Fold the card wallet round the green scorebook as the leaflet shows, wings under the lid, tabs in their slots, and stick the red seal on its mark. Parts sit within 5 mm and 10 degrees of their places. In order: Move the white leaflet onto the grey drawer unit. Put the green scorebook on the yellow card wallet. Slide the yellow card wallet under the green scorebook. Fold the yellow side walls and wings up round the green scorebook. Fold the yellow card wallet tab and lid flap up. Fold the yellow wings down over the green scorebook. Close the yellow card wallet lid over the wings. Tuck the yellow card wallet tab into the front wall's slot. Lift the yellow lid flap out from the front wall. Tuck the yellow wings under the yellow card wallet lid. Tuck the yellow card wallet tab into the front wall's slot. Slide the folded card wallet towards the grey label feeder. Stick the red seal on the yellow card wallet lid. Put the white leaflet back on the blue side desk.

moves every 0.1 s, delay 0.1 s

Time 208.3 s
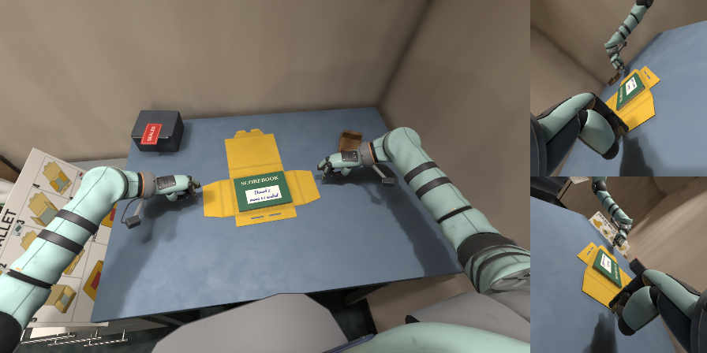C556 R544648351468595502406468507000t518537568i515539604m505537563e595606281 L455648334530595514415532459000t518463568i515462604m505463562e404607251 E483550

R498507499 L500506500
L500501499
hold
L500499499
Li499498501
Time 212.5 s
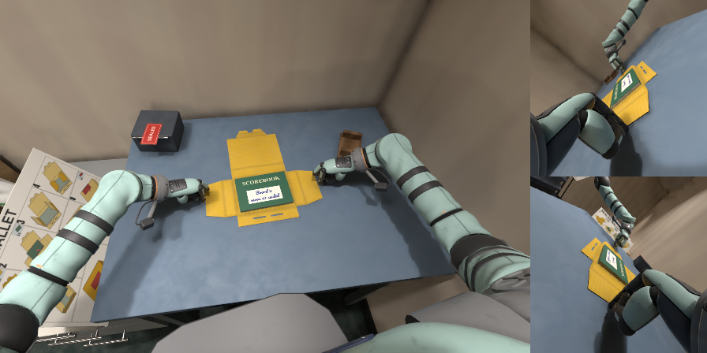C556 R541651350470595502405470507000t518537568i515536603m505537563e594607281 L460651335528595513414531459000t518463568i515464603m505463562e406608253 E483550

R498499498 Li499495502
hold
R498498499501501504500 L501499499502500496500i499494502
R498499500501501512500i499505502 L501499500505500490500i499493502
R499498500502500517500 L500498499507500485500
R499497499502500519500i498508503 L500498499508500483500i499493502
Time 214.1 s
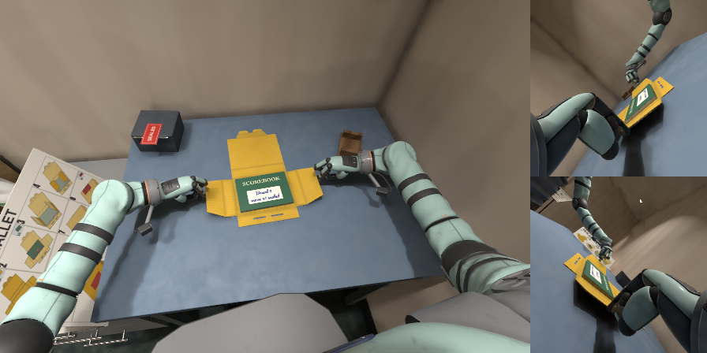C556 R538644350447584504416446506000t518536568i516530600m505537563e593609279 L463644336549584523424554463000t517464568i516468602m505463562e409611250 E483550

R489492498499500488500 L510492502495500510500i497481505
R496494499i501496499 L503494501i500501500
Ri502489498 L500497499500500501500i501507498
Ri502490498 Li501509498
Ri501495499 Li501506498
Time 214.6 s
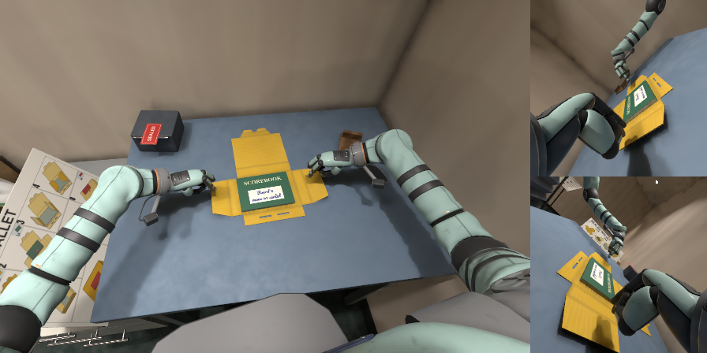C556 R535642350458591503410458507000t518537568i514544606m505537563e595607280 L466642337538591518419543461000t518463568i514456606m505463562e407608253 E483550

R505499500500500501500i500497499 L497499497501500498500
R515500502501500503500 L492501495503499495500
R522500502501500504500 L487507493504499493500i500501500
R524500502500499504500 L484515493504500492500i500501500
R523506503500499505500 L488518496503500493500i500501500
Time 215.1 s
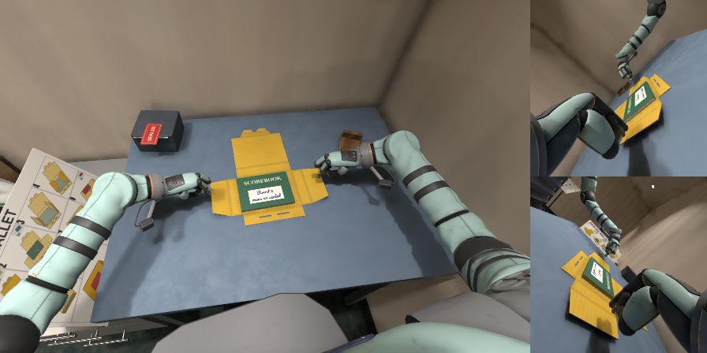C556 R543642351454589503412454506000t518537568i514540604m505537563e596606280 L462644335545586522422550462000t518463568i514460605m505463562e408611248 E483550

R520514503501500507500 L496515499i500499500
R512517502501500507500 L503511500i500499500
R503515500 L507505500
R496510498 L508500500
R492504497 L507498500i500499500
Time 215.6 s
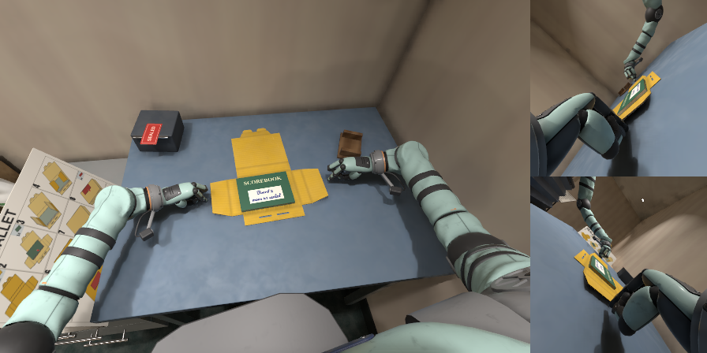C556 R549650352445584503417445505000t518537568i514540604m505537563e592608282 L462651335549584524425555463000t518463568i515462604m505463562e412613248 E483550

R491499497 L505497500
R492498497 L504496500i500499500
R494497498 L503495500i500499500
R495496498 L503493499i500499500
R495495498 L503492499
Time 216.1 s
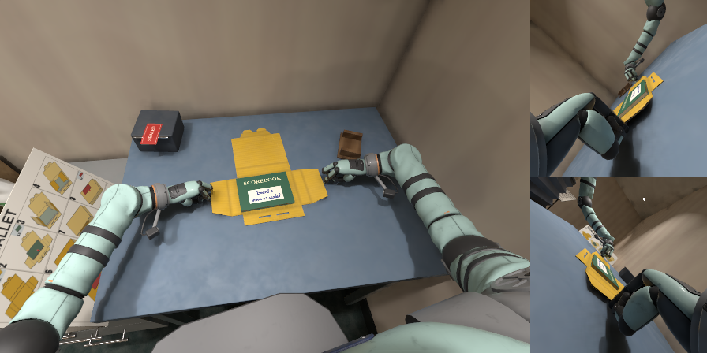C556 R545650351446584504416446505000t518537568i515537603m505537563e592609281 L465649336549584524425555463000t517464568i515464603m505463562e412613248 E483550

R496494498i499505502 L504491500i499497501
R496492498 L505489500500500501500i499496501
R495490497i499506502 L506489501498500504500
R493489497500500498500 L508489501497500506500i499495502
R491489498499500496500 L509489501496500508500i499494502
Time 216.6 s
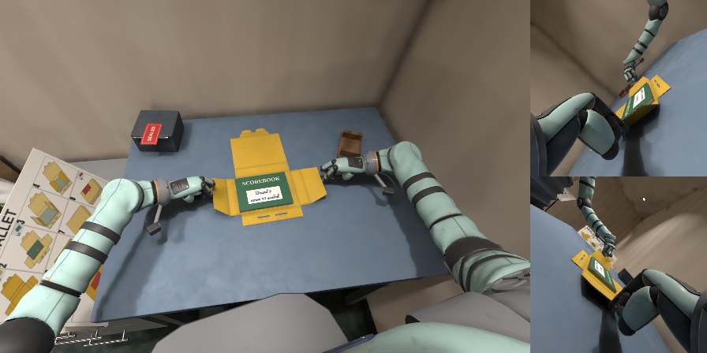C556 R544647351446584504416446506000t518537568i515537604m505537563e593608280 L467645336545586522423551462000t517464568i515464603m505463562e410611250 E483550

R490489498499500493500i499505502 L506491500496500508500
R490489498500500491500i499507502 L503495500i499494502
R492491498500500492500i499506502 Li499494502
R496495498 Li499494502
Ri499504502 Li499495501
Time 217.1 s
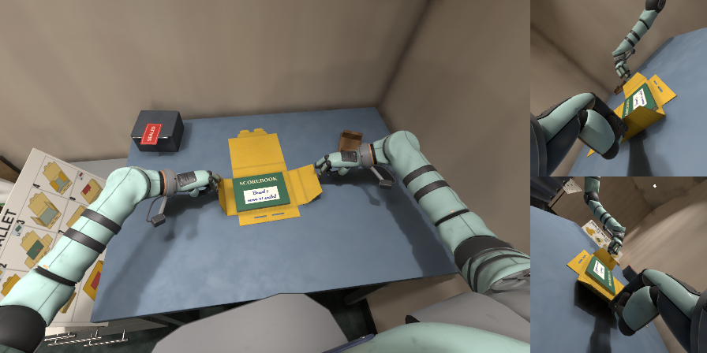C556 R540642350458591503410458506000t518537568i515539604m505537563e596606280 L469642337538591519419543460000t518463568i514459605m505463562e408609253 E483550

Ri499505501
hold
Ri499507502
Ri499509503
Ri500503501
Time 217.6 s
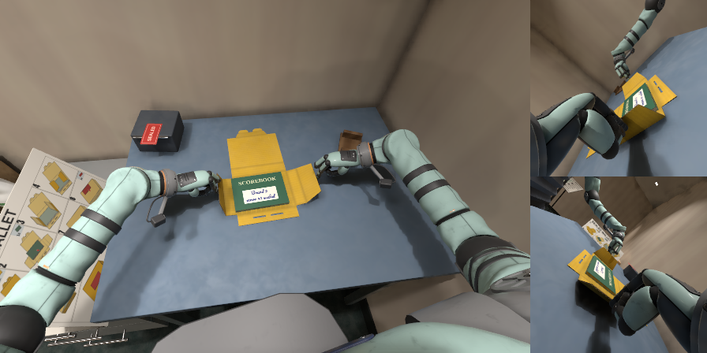C556 R540642350458591503410458506000t518537568i514543605m505537563e596606280 L469642336538591519419543460000t518463568i514460605m505463562e408609253 E483550

hold
Ri500499500
R499498499
Ri499500500 Li499494501
Ri499501500 L500505500
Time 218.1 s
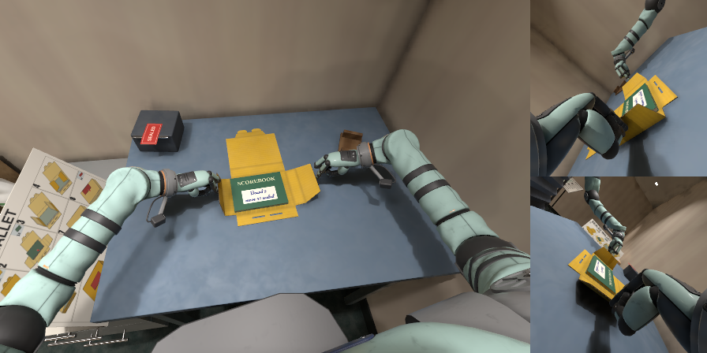C556 R540642350458591503410458506000t518537568i514542605m505537563e596606280 L469642336538591519419543460000t518463568i514460605m505463562e408609253 E483550

Ri500501500 L500513501
R498498498i500499500 L501517501
R497498498i500497499 L502516501i499498500
R495498498 L501510500i500501500
R492498497 Li500499500
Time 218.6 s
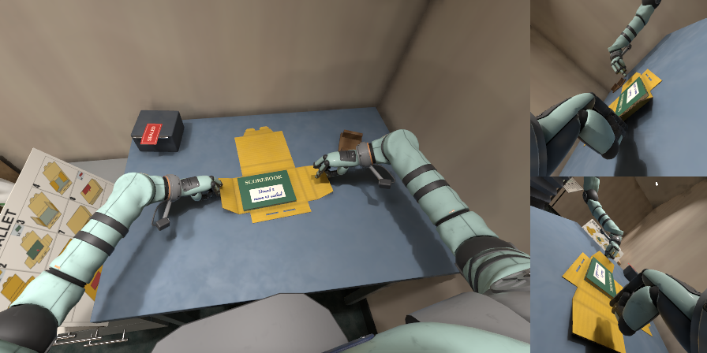C556 R539642350458591503410458506000t518537568i514541605m505537563e596607280 L470650337538590519419543460000t518463568i514459605m505463562e413610253 E483550

R491497497 Li500499500
R491497497 Li499500500
R490499497 Li500498501
R489501497 Li500501500
R489506497
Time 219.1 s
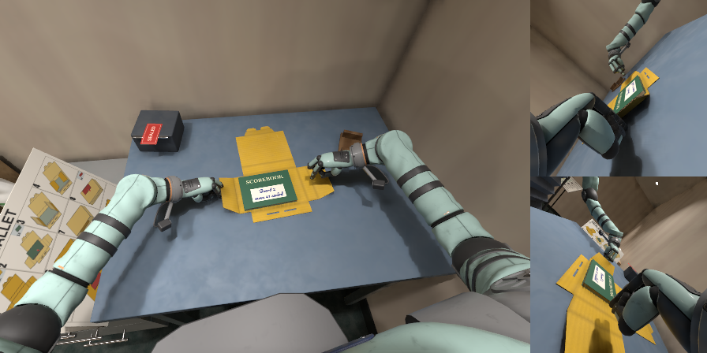C556 R534642349458591503410458506000t518537568i515540604m505537563e594608280 L470650337538591519419543460000t518463568i514458605m505463562e413610253 E483550

R490513497
R493516498
R495515498
R495510498 L502499499
R493503498 L504499499
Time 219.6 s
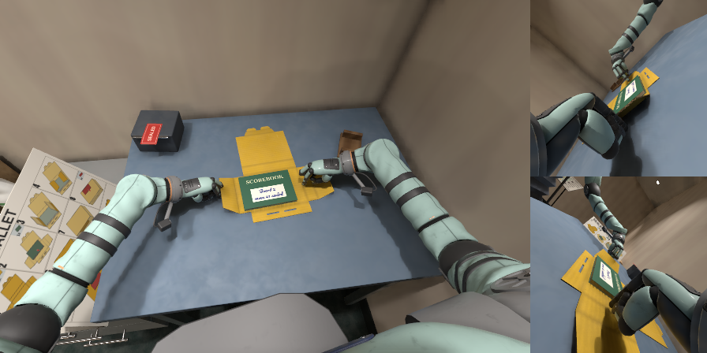C556 R530650348458590503410457506000t518537568i515540604m505537563e590611279 L470650337538591519419542460000t518463568i514460605m505463562e413611253 E483550

R495499498i500502501 L504499499
hold
R499499499i500501500
hold
Ri500499500
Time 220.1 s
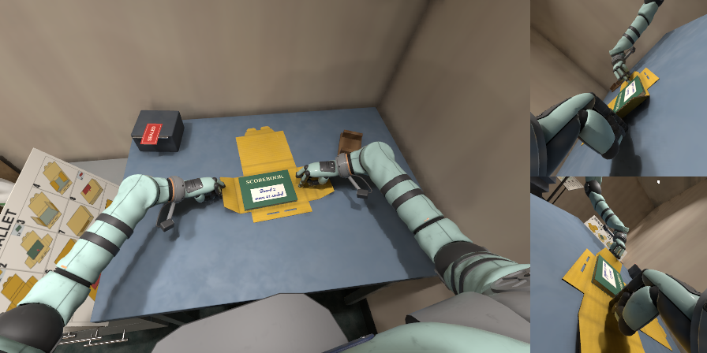C556 R528650348458591503410458506000t518537568i515541605m505537563e589611279 L471651338538590519419543460000t518463568i515460604m505463562e413611254 E483550

R501493500i500498500
R503485501e503497501
R509483503i500499500e504495503 L500498500i500499500
R516487505500499502500i500501500
R519491507500498504500
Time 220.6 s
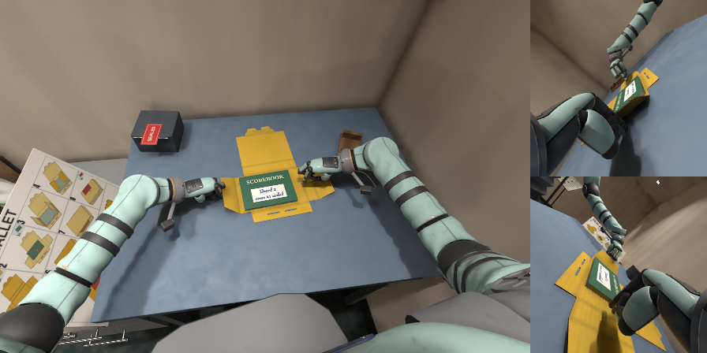C556 R531646349457590503410457506000t518537568i515539604m505537563e591609280 L471651338538590519419543460000t518463568i515461604m505463562e414611254 E483550

R520492508500499504500
R526494508500499504500 Li500499500
R536497508501500505500
R538504507501500505500 Li500499500
R532511505500500505500 Li500499500
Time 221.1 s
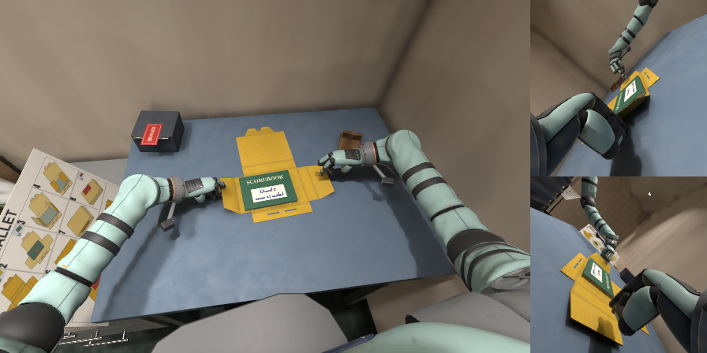C556 R547644354449586503414449504000t518537568i515540604m505537563e594605284 L471651338538591519419542460000t518463568i515462604m505463562e414611254 E483550

R520514503500500504500
R507514501501500504500
R500510499
R498503498500500500500 Li500499500
hold
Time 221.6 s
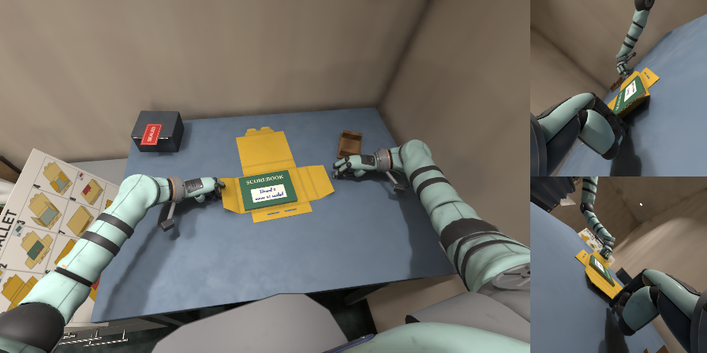C556 R554651355443582503418443504000t518537568i515540604m505537563e591605288 L471651338538591519419542460000t518463568i515463603m505463562e413611254 E483550

R499498499500500500500
hold
hold
R497499498
R493500498 L501498499
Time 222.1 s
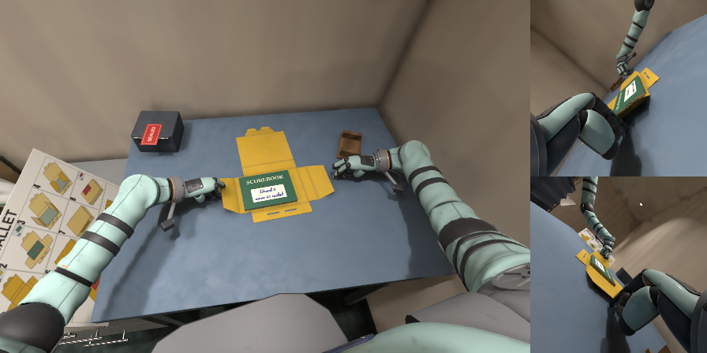C556 R553651355443582503418443504000t518537568i515540604m505537563e591605288 L471651338538591519419542460000t517464568i515463603m505463562e413611254 E483550

R491500498
R491498498
R494497497 L500499499i499498501
R496496498i499503501
R497494499 Li499496501
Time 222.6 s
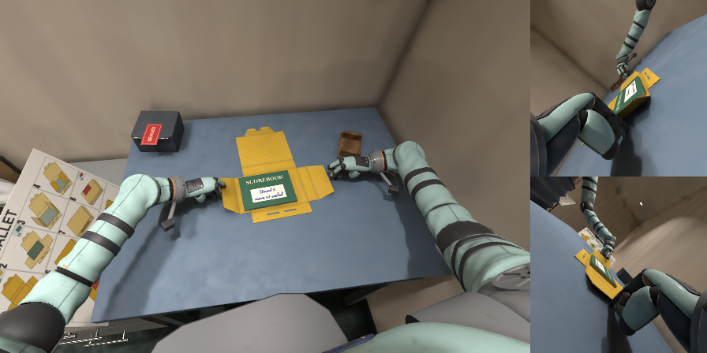C556 R550651355443582503418443504000t518537568i515538603m505537563e590606287 L472651338538590519419543460000t517464568i515464603m505463562e414611254 E483550

R497493499 Li499496501
R496492498 Li499496501
R495492498i499505502 Li498493502
R495492498 Lm500500501
R494491498
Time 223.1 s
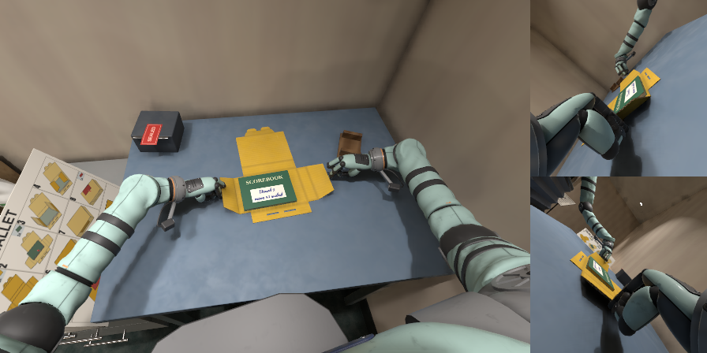C556 R549648355443582503418443504000t518537568i515536603m505537563e591606286 L472651338538590519419543460000t517463568i515462604m505463562e413611254 E483550

R493491498
R492492498
R492493497i499507502 Li499494502
R491494497i499507502 Li498493502
R490496498500500495500i499507502
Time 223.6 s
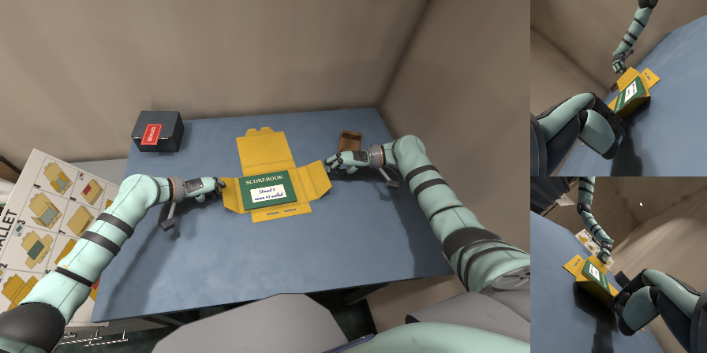C556 R546644354443582503418443504000t518537568i515538603m505537563e592607284 L472651338538590519419543460000t518463568i514460604m505463563e414611254 E483550

R489498498499500488500i498509502 Li499495501
R488500497499500483500i499504501 Lm500501499
R488501497500500482500i500501500
R491499498500500487500i500497499
Ri501496499
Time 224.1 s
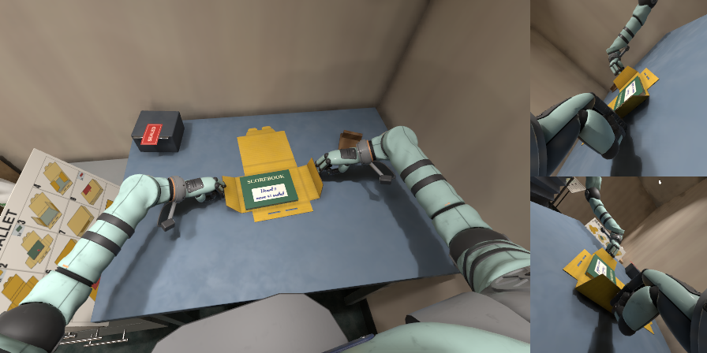C556 R541644353465594502406465504000t518537568i514543604m505537563e595605284 L472651338538590519419543460000t518463568i514457605m505464562e414611254 E483550

R499498499500500499500i501496499 Li499499500
R500499499i500501500
Ri499500500
Ri500497499 L500498499i499500500
R501499499501501505500i501495499 L502494500502499496500i500501500m500499500
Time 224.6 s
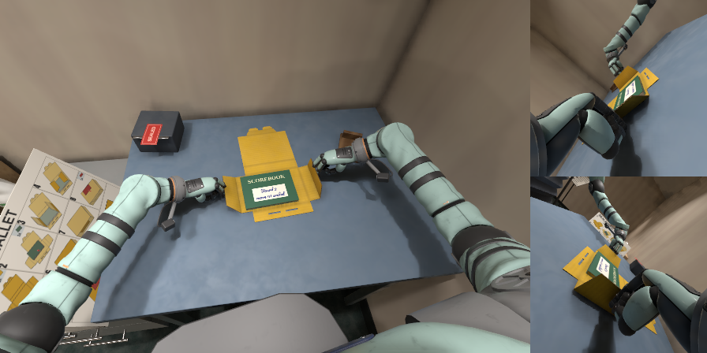C556 R540644353468595501406468505000t518537568i515539603m505537563e595605284 L472651338538590519419543460000t518463568i514457605m505464562e414611254 E483550

R502499499501501512500i501495498 L505490502505499491500
R502499499501500515500i501496498 L508488502506499489500i500501500
R501499499501500514500 L510487501505499490500i500501500
R501499499501500512500 L512489501504500493500i500501500
R501499499501500510500 L513493501i500501500
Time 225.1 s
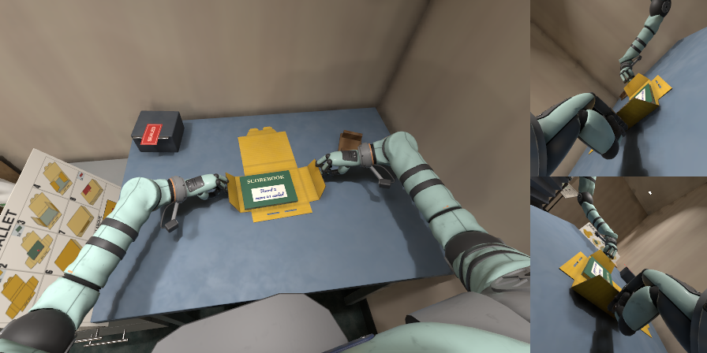C556 R541644353448585503415447505000t518537568i516532600m505537563e592608283 L476645339551582526427558463000t518463568i514459605m505463562e418614252 E483550

R499504498500500506500 L509500501i500501500
R498509498i500501501 L504508500
R498512499 L502512499
R498514499i499501501 L501514499
R496513497i499504502 L503511500
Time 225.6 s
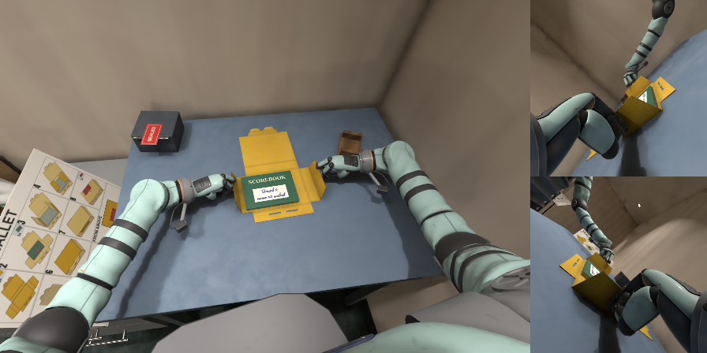C555 R541648354440580504420440504000t518537568i516533602m505538562e588609284 L480648341553580527428560464000t518463568i515461604m505463562e422614254 E483550

R493512498i499505502 L507510501m500502500
R494503502i499504502m500499500 L507510501m500502500
Ri499504502m500499500 Lm500503500
Ri499505502 Lm500501500
Ri499505502 Lm500501500
